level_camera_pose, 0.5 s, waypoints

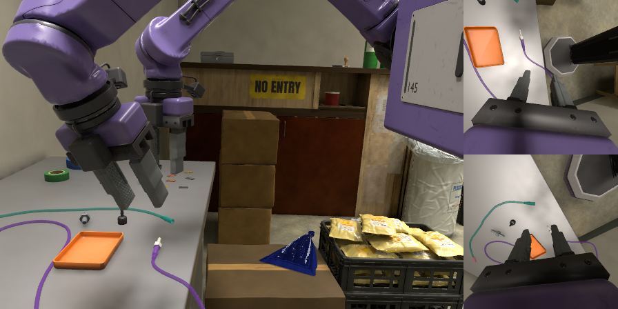R -117 175 654, 0 100 0, 91 0 -42, 42. L -114 166 461, 32 88 34, 92 -21 -32, 42. Camera 309, 1 23 97, 100 -3 0
R471544414500600500591500458042 L472542365532588534592479468042

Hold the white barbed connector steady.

R470563400500600500600500504042 L471558379526581553590460517042
